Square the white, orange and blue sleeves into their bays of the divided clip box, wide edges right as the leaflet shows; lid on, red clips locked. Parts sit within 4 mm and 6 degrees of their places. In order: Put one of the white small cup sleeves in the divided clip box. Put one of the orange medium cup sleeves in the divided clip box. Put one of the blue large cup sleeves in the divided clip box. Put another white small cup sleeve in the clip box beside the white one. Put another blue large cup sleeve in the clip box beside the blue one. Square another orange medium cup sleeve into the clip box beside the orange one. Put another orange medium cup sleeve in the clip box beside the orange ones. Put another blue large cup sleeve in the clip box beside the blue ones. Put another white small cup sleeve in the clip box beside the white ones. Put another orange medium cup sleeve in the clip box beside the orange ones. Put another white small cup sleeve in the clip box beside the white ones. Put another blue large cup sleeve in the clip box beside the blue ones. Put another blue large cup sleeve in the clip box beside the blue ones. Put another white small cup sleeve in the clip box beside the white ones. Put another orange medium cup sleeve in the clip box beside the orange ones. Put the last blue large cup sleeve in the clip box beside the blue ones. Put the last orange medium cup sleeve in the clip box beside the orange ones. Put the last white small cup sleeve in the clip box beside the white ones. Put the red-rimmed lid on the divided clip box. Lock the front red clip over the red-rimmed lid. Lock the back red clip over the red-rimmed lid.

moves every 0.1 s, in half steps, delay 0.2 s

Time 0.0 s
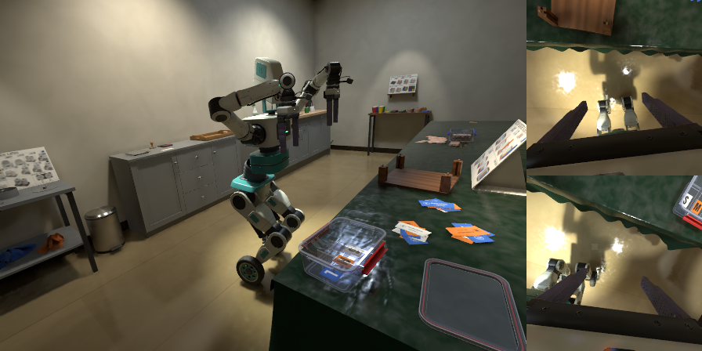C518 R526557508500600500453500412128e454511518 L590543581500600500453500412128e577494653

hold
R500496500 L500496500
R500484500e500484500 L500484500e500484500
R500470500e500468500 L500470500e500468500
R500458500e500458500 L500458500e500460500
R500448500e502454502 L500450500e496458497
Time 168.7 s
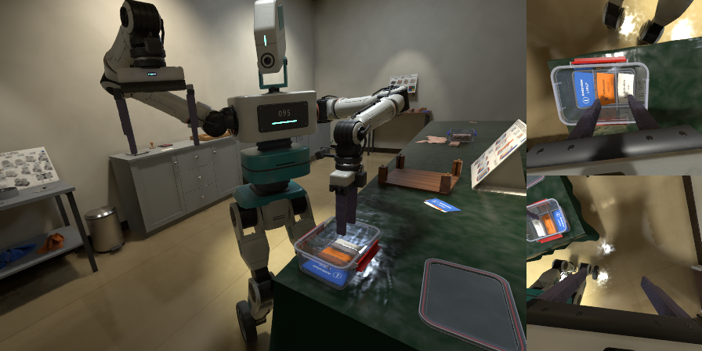C518 R441527396500600500407500463128e394482450 L556595408500600499559501581064e608513460

L623510572502446498500e581494597
L621510570502446498500e572502601
L621512570502446500500e561506605
L621514570502446500500e551510607
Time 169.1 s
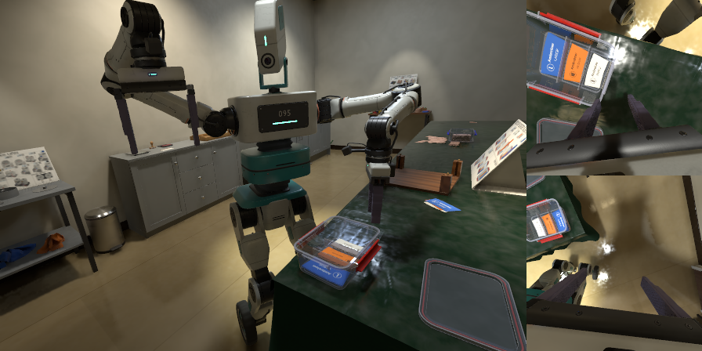C518 R441527396500600500407500463128e394482450 L582596423500600499523501597064e629512480

L621514570502446498500e540510609
L621514570502448498500e529510605
L619514569502448498500
L621514568500446498500
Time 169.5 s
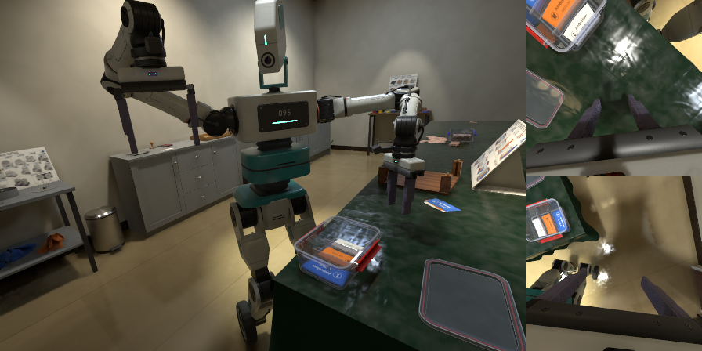C518 R441527396500600500407500463128e394482450 L609599438500600499482500598064e641514504

L621514570500446498500
L619514569502448500500
L619514568502448500500
L621512568500446498500
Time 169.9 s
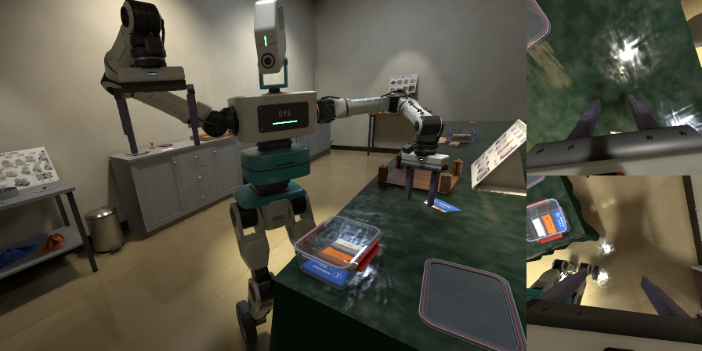C518 R441527396500600500407500463128e394482450 L639602456500600500440500580064e643519531

L616512567500448498500
L593508554500458498500
L568504537500470498500
L537502519500484498500
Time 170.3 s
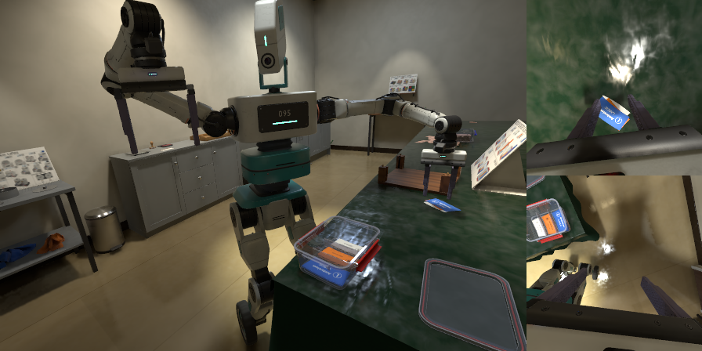C518 R441527396500600500407500463128e394482450 L664605470499600500414499550064e642521541

hold
hold
L500500498
hold
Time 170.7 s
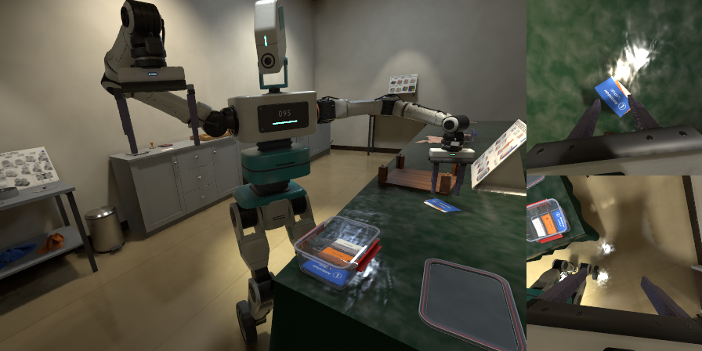C518 R441527396500600500407500463128e394482450 L671606474500600500409500541064e642522542

L500500500
hold
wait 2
L501518504500476500505
L503536507500452500500
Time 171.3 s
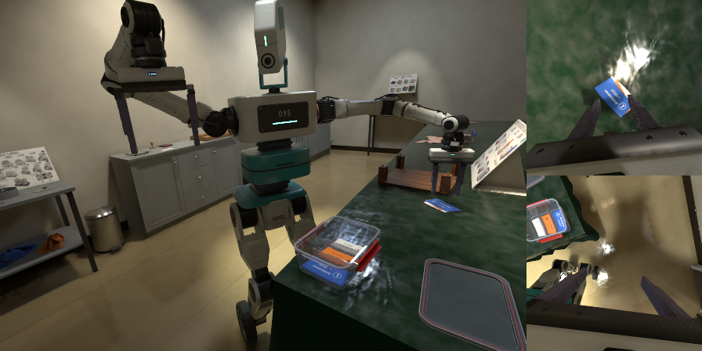C518 R441527396500600500407500463128e394482450 L671606474500600500409500541064e642522542

L502544509500442500500e503500493
L500544508500442500500e503500493
L501534506500454500500e503502494
L501522504500470500500e500504498
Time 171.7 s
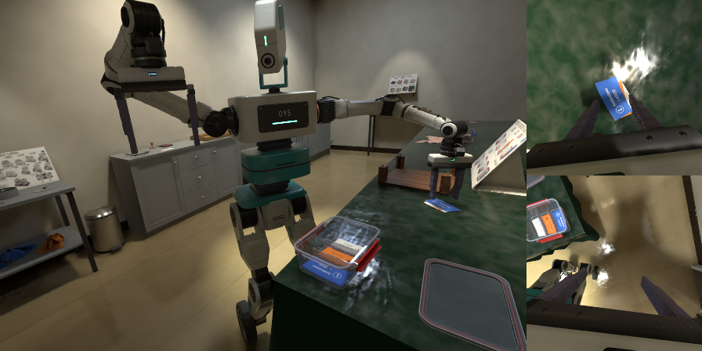C518 R442527396500600500407500463128e394482450 L671612475500600500401500513069e642522541

L500516502500486500500e500502498
L500516502e503500494
L500510500
hold
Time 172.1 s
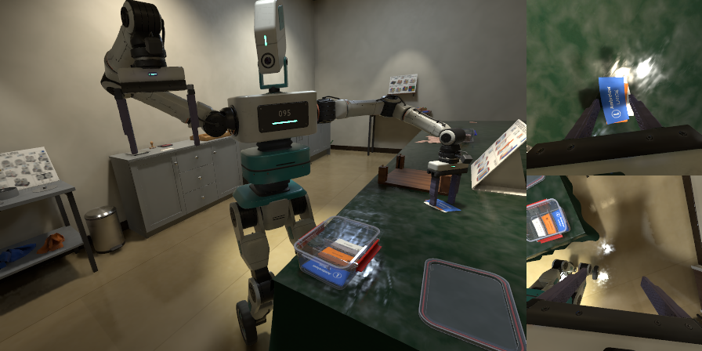C518 R441527396500600500407500463128e394482450 L671618476500600500401500488069e642522540

hold
L502504500500500500492
hold
hold
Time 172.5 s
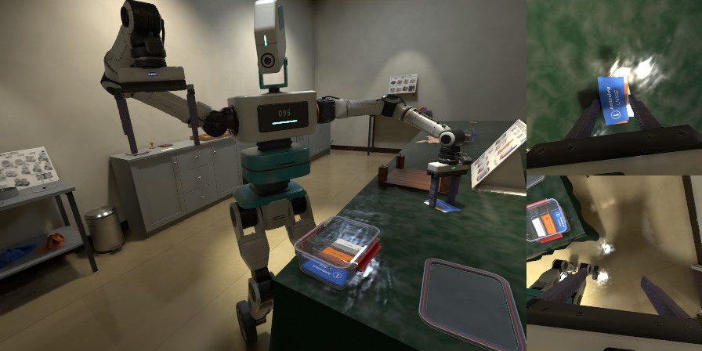C518 R441527396500600500407500463128e394482450 L671619476499600500401499488069e642522539

hold
hold
hold
L500504500500500498496
